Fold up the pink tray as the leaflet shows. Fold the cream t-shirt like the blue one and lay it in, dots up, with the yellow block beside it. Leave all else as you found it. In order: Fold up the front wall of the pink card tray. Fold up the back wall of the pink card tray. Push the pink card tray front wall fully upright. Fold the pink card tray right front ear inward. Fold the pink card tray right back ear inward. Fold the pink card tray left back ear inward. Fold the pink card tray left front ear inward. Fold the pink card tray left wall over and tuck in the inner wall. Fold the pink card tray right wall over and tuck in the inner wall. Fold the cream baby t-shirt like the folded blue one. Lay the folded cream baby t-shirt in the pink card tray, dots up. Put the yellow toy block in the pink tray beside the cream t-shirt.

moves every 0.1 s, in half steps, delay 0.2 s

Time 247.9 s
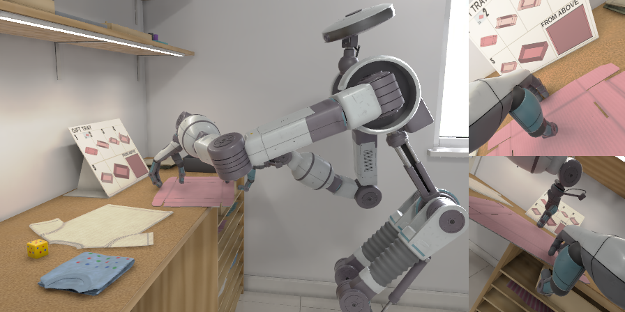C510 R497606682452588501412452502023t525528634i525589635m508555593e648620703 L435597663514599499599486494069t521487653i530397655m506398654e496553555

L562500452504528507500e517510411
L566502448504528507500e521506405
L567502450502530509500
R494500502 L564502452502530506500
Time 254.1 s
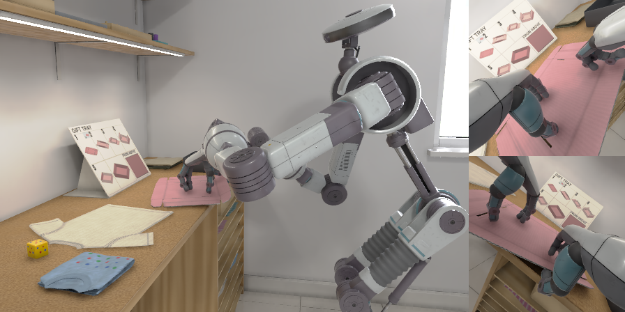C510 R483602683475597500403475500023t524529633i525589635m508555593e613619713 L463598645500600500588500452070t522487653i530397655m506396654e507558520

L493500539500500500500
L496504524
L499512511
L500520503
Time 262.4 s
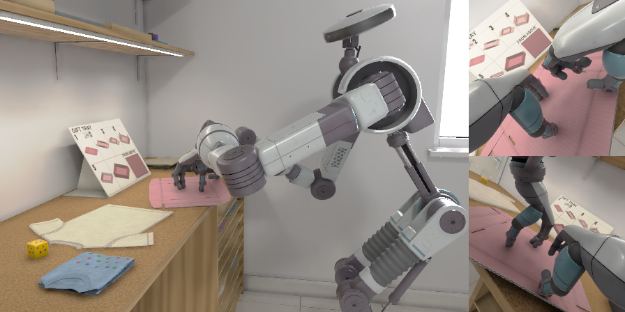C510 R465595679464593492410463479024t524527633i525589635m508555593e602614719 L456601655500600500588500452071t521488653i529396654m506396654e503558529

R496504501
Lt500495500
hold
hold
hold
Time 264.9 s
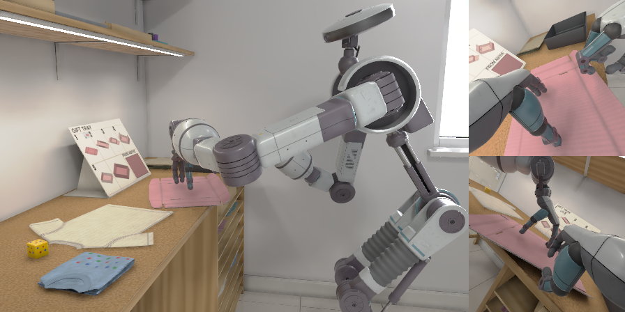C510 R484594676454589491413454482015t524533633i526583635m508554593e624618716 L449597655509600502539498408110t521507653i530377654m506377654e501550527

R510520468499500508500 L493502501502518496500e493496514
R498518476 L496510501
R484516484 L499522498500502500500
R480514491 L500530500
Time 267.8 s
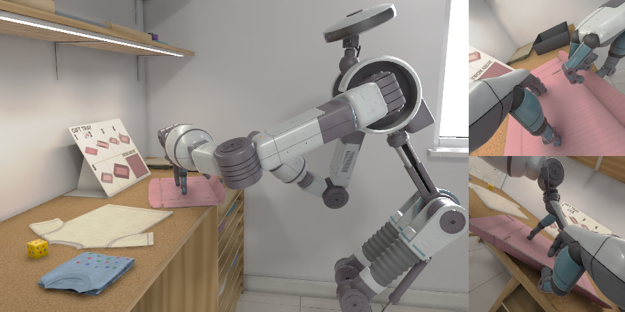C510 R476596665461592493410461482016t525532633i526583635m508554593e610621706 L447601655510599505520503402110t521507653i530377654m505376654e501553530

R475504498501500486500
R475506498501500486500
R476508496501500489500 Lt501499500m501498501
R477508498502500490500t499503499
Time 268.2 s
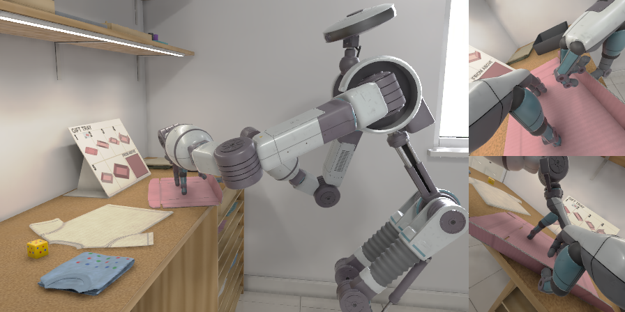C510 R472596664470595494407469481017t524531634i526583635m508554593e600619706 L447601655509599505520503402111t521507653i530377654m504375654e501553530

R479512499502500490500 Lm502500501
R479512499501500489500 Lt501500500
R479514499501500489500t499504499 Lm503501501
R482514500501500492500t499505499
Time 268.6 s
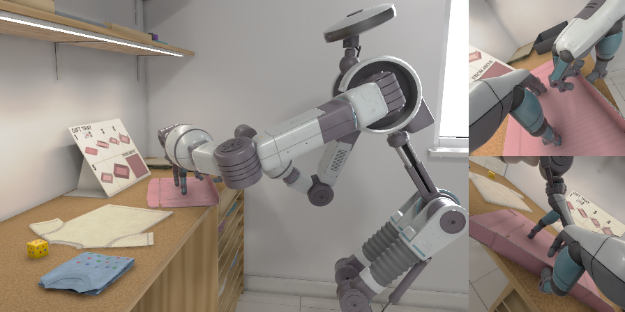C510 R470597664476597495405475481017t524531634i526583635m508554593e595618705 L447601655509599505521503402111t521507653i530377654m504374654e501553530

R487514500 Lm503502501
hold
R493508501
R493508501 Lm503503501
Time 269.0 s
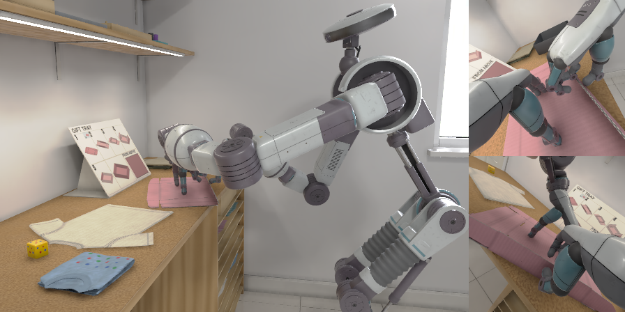C510 R469598663480598496404480481016t524532633i526583635m508554593e591617705 L446601655509599505521503402111t522507653i530377654m505375654e501553530

Rt500505500
R498504501 Lm503504502
R503500503
R511502504 Lt499500500
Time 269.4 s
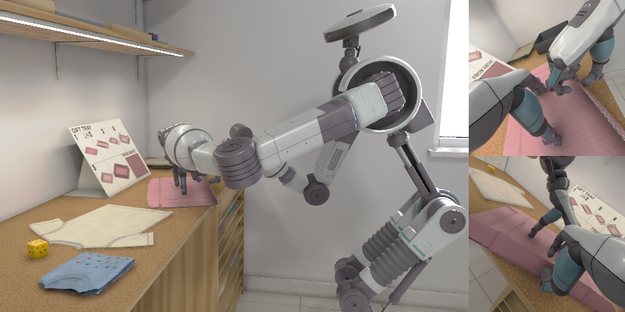C510 R468598663480598496404480481016t524532633i526583635m508554593e591617705 L446601655509599505521503402111t522507653i530377654m505375654e501553530

R515504506
R517508504 Lm502504501
R517512504
R515514503 Lm502505501
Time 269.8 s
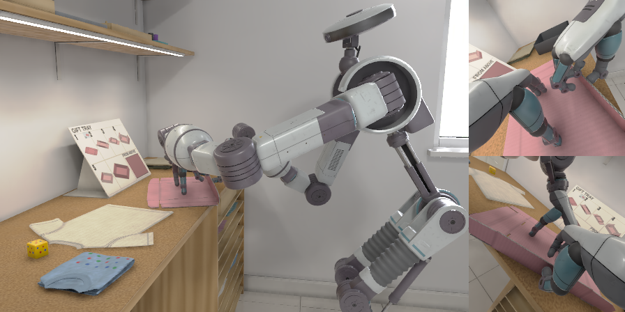C510 R471597664480598496404480481014t524534633i526583635m508554593e593617706 L446601655509599505521503402111t522508653i530377654m506375655e501553530

R511514504t500501499
R507510502 Lt499499501
Rt500499500
Lm502505502
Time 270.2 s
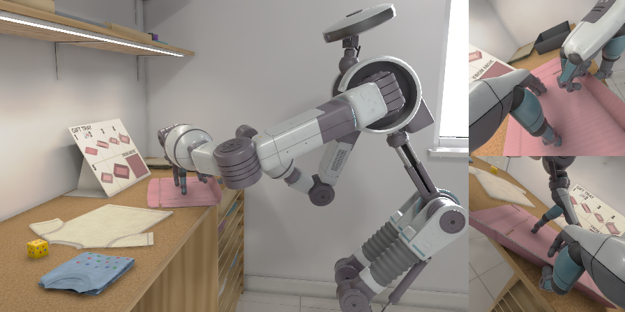C510 R475599665480598496404480481012t524536633i526583635m508554593e597618706 L446601656509599505521503402111t522508653i530377654m506376654e501553530

Rt500499500 Lt499499500
Rt500499500
Lt499501500m501503501
Rt501499500 Lt500497501i500503501m500503500
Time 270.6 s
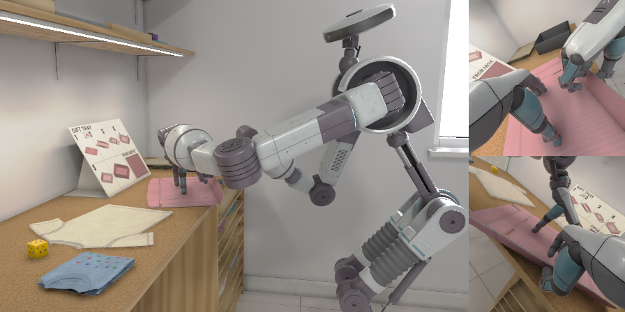C510 R475600665480598496404480481014t524534633i526583635m508554593e598618707 L446601656509599505521503402111t522507654i530377654m506376655e501553530

Lt500494501i500505501
Lt500493501m500504500
Rt500499500 Lt500492501i500504501
R498502501 Lt500494501i500501500
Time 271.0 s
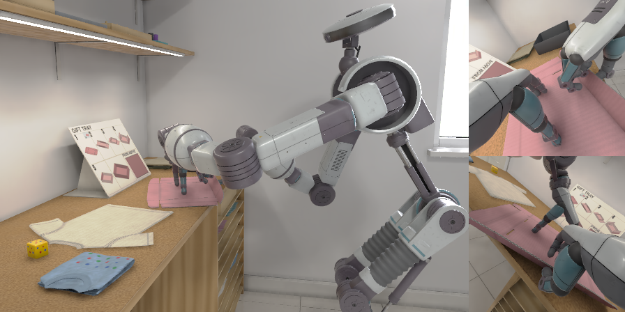C510 R475600665480598496404480481015t524533633i526583635m508554593e598618707 L446601655510599505521503402108t521506654i529381655m505375653e501553530

R504504502499502506500 Lt500496501i500499500m501504502
R510508502499504508500 Lt500499501i500497500
R513514503 Lm501503502
R508516504500502503500 Lt500501500i500498500
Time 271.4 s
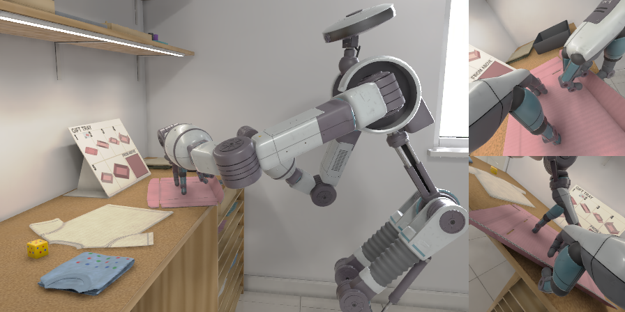C510 R476600665477597496404477482016t524532633i526583635m508554593e601619706 L447601655510599504521502402106t521505654i529381655m505375653e501553530

Lt500498500i500501500m501504501
R500506500 Lt500493501i500504500m501505501
Lt500489501i500506501m501506501
Lt500491501
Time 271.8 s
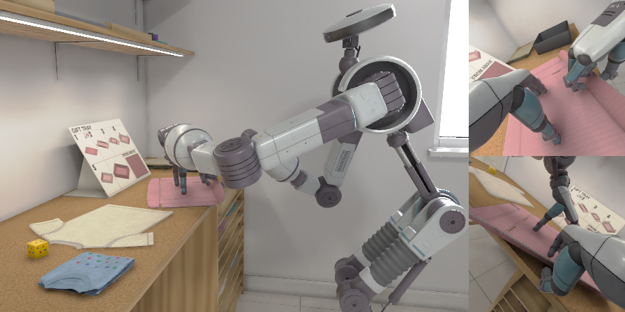C510 R477602665476597496405475483016t524532633i526583635m508554593e604620706 L447601656510599504521502402106t521505654i529381656m504375654e501553530

R498498501500500503500 Lt500495501i500499500m501505501
R501486502498500510500 Lt500499500i500497499m501504501
R503476500497500515500 Lt500501500i500495499
R496478501 Lt500502499m501503501
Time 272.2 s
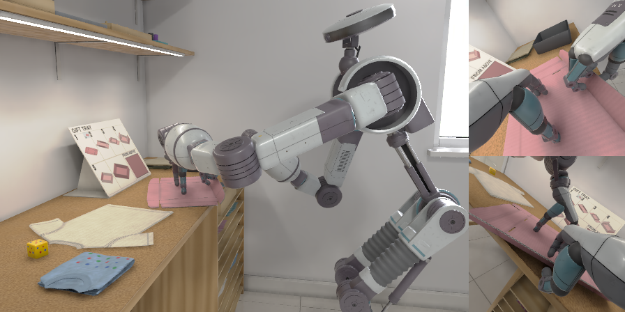C510 R477601665473596495405472483016t524532633i526583635m508554593e606620706 L447601656510599504521502402103t521502655i529383656m504375653e500552531

R486488499500500500500 Lt500503499i500497499m501502501
R479492497
R478494495502500496500t500501500 Li500498500
R477494498502500496500
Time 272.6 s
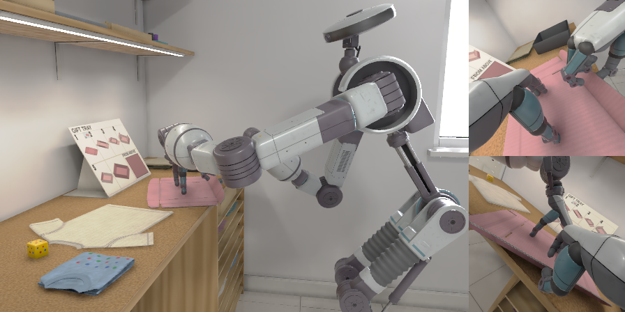C510 R475597665470595495406469483016t524532633i526583635m508554593e604620706 L447601656510599504521502402105t521503654i530379655m504376653e501553531

R477498498499500496500
R476500499499500496500 L503520497495502494500t501502500
R476504499 L503518497495502491500
R475504498502500496500 L502518499497502487500
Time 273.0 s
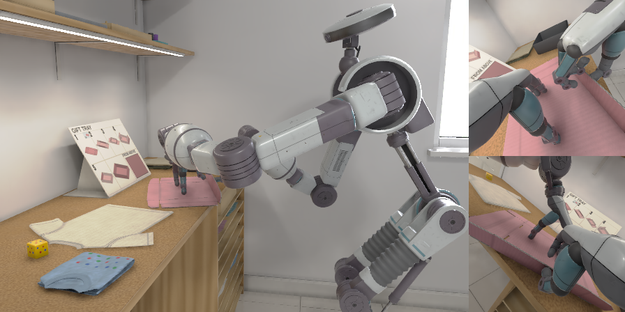C510 R472596664472596495406471483016t524532633i526583635m508554593e599619705 L447601656510599504521502402107t521504654i530378655m504376653e501553531

R476506496t499502500 L502518499497502484500t500501500
R475506498502500496500 L502518499496502485500
R473506496500500497500 L502518499496502485500
R472510497499500496500t499504499 L502518499494502487500
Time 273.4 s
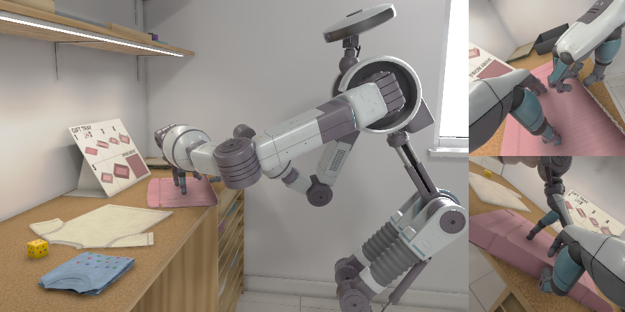C510 R468596664475597496405474483017t524531634i526583635m508554593e593618704 L447601656516598506520503402109t521506654i530378655m504375653e501554532

R472512497 L502520499493502488500t500499500
R473514499500500497500 L504520499i500501500
R476520499502500496500t500505498 L504520499t500501500i500499500m502502502
R479524499t500506498 L504520499493502495500i500499499
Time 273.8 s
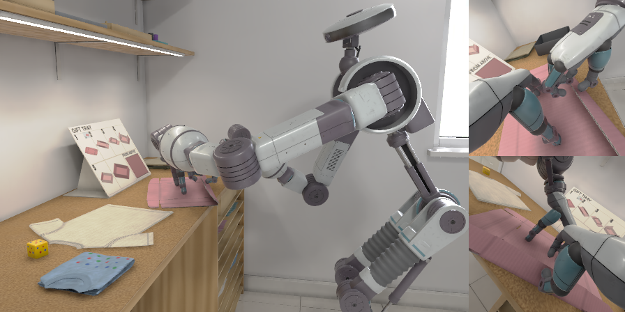C510 R464597663477597496404476483018t524531634i526583635m508554593e589617703 L446600655521598507521502402109t521506654i530378655m504375653e500554533

R479528499500500497500 Lm503504502
R479530499500500497500
R482530500500500497500 Lm503507503
R486528501
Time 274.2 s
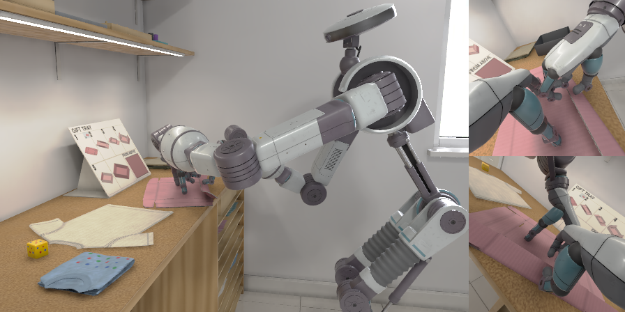C510 R461599662479598497404479483014t524534630i526583635m508554593e586616702 L447600655521598507521503402112t521507654i530377654m505373653e501554533

Rt500501503 Lm502508502
Lm502509502
Rt501501505 Lm501509502
R488520502t500499506
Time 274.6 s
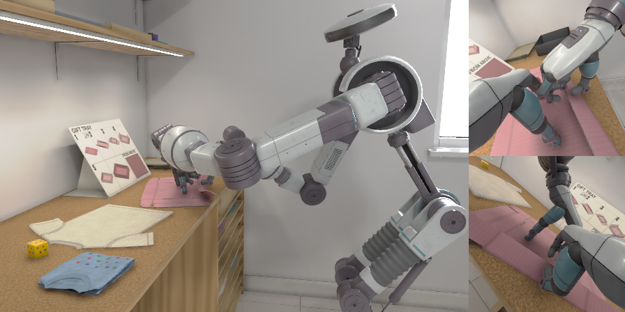C510 R461600662480598497404479483013t524535629i526583635m508554593e586616702 L447600655521598507521503402111t521507654i530377654m507374654e501554533

R491510502498506501500 Lm500508501
R494502502498512501500t500498507
R501500502t500498506 Lm499508501
R507496502t500497505
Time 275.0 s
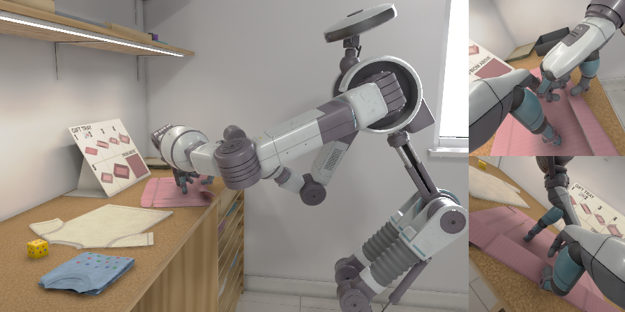C510 R461598662479598497403479487013t524535632i526583635m508554593e586617701 L447600656521597507520503402110t521507654i530377654m508376654e501554533

R513496503 Lm498508501
R518496503t500497502
R521498503t500498501 Lm497507501
R524500504t501498500
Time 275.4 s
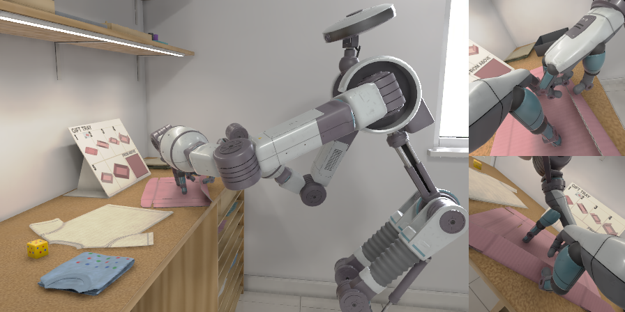C510 R464596663479598497403479488016t524533636i526583635m508554593e587617701 L447600656521597508520503402110t521507654i530377654m507377654e501554533

R525504502500500500500t501499499 Lm497507502
R525508502t501500498
R524512504t500501497
R521516503
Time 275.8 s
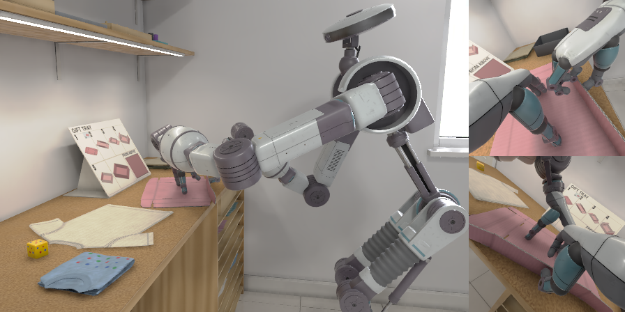C510 R468596663478598498403478488017t525531636i526583635m508554593e590618702 L447600656521597508520503402110t521507654i530377654m506377654e501554533

R517518502t500501498
R511516501
R506510501t500501500
R501506502
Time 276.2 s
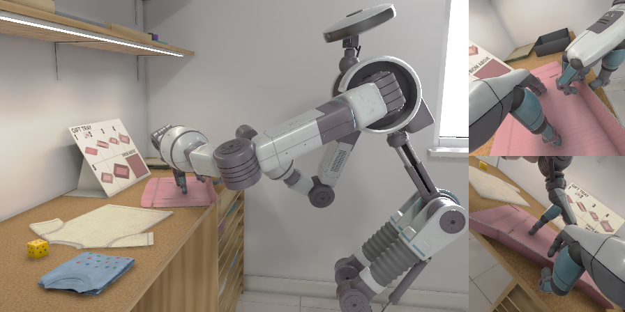C510 R473599664478598498403478488016t525532633i526583635m508554592e597619703 L447600656521597508519503402110t521507654i530377654m506377654e501554533

Rm500500501
Lm497508502
hold
Re501490530
Re498478564
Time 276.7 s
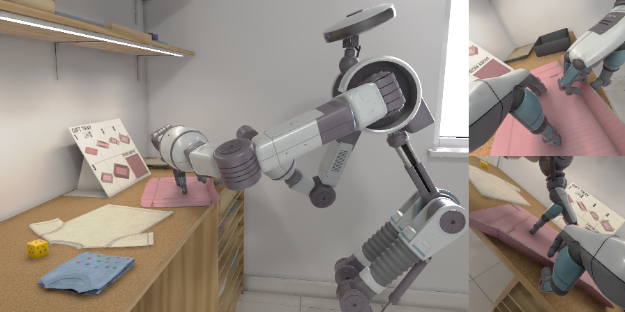C510 R474599664479598498403478488016t525533634i526583635m508554592e597619703 L447600656521597508519503402110t521507654i530377654m506377655e501554533

Re495468579
R498506501m500500501e494466578 Lm497507501
Re494462575
Re493460573
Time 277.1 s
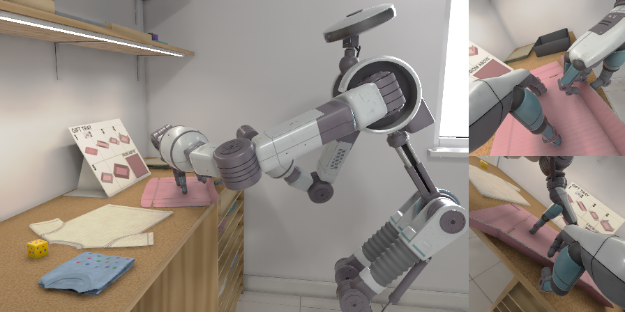C510 R474599664478598498403478488016t525533634i526583635m508555593e595614717 L447600656521597508519503402110t521507654i530377654m506377655e501554533

R498506501e492458572
Re491456567
Re488454564
Re488450561
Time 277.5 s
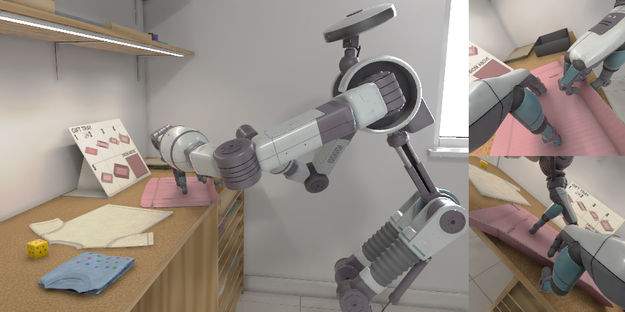C510 R474599664478598498403478488015t525533634i526583635m508555593e594607728 L447600656521597508519503402110t521507654i530377654m506377655e501554533

R498508501m500499501e487450560
Re486448555
Re486448553
Re484446550 Lm497506501
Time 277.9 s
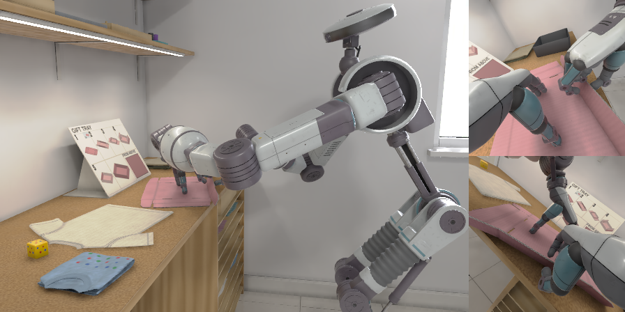C510 R474599664478598499403478488015t525533634i526583635m508554593e590595743 L447600656521597508519503402110t521507654i530377654m506377654e501555533

R498504501499500498500e483446545
Re483448542
R496494511t499497500i499503500e488450539
R493480526497500500500t499495500i499505500e497458534
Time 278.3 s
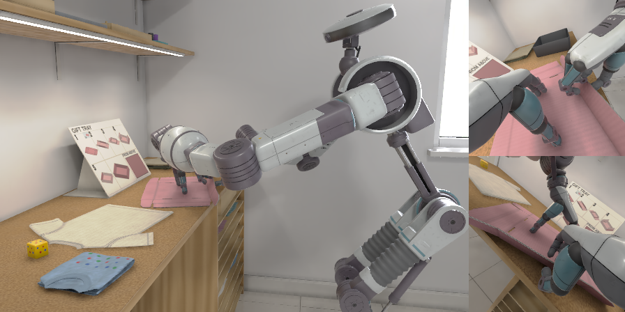C510 R474600664478598499403478488015t525533634i526583635m508554594e586584753 L447600656521597507519503402110t521507654i530377654m506377654e501554533

R487466541499500498500m500501500
R482462551499498496500m500501499
R473462558499498493500
R468466565500496490500 Lm497506502
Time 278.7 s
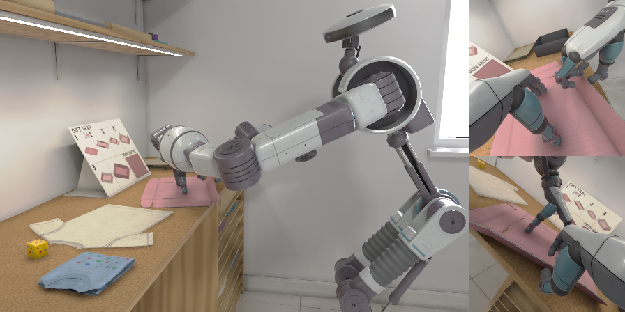C510 R473596668478598498403478488021t524529634i525588635m508554594e585577758 L447600656521597508519503402110t521507654i530377654m506377654e501555533

R462470567501496489500
R455476562501496489500
R446480554501496489500
R437484544501496486500
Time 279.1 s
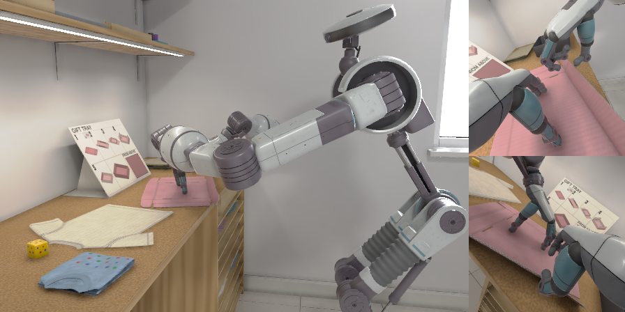C510 R466587683485599498402485485023t524528634i525588635m508555593e583567764 L447600656521597507519503402110t521507654i530377654m506377654e501554533

R426492530502498483500 L499516496
R419498515503500482500e417482465 L502504496
R412500503505500481500e405480454 L507492499m498506501
R411500493506500482500 L517484502493500498500
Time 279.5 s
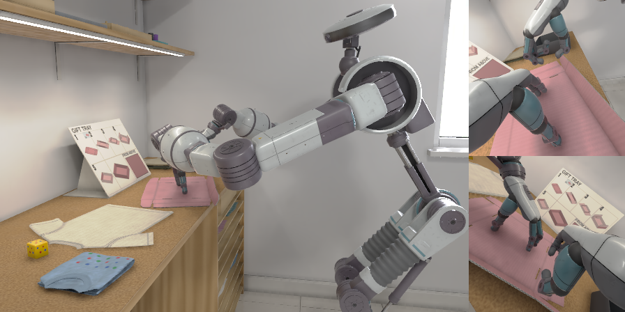C510 R453584691496600499402496483023t524528634i525588635m508555593e570563760 L448600656522597507519503402110t521507654i530377654m505377655e500554533

R415502485504502483500 L532478505494500502500m500501500
R418506476504502483500 L545476507497502505500m502496499e497482484
R424510467503502482500 L553480511498502507500m502495499
R429516455503502482500 L554486512498502507500m502496499
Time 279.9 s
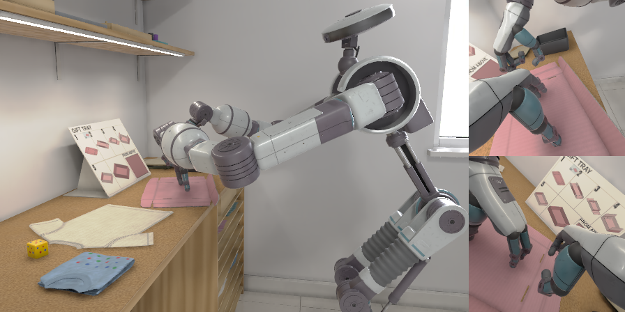C510 R438584689509600501402509483023t524528634i525588635m508555593e555560750 L451597656522598504519500402107t521507654i530377654m503382656e500552532

R433522447504504483500 L557492513498504507500
R438526440504504483500 L554490512498504507500
R447528435504506483500 L550490511498502507500
R453530433504506483500 L543492509499502506500
